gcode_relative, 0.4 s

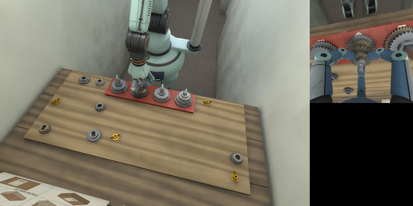R 251 -11 72, 1 0 -100, 63 78 0, 29, tips 0 -23 132, 20 11 132, -18 10 132. Base. Camera 805 176 730, -58 -11 -81, -24 97 3

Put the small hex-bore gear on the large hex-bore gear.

G91 G1 X0.2 Y0.0 Z-1.6 A0.0 B0.0 C0.0 S14.0
M100 (thumb) 0.0 -2.9 1.6
M100 (index) 4.1 2.4 4.0
M100 (middle) -3.9 2.1 3.6
